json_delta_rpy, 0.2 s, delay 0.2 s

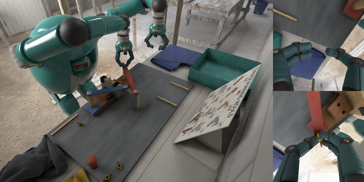R 328 139 149, 0 0 -100, -67 -74 1, 5, tips 0 -11 145, 12 9 145, -12 14 147. L 428 305 203, 0 -1 -100, -94 -35 1, 28, tips 0 24 129, 12 -22 131, -12 -22 131. Base. Camera 871 -473 686, -45 59 -67, 81 59 -2

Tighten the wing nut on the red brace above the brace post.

{"right": {"position": {"x": 1.2, "y": -1.4, "z": -0.2}, "rotation": {"roll": 0.1, "pitch": 0.1, "yaw": -19.5}, "grip": 0.00}, "left": {"grip": 0.23}}
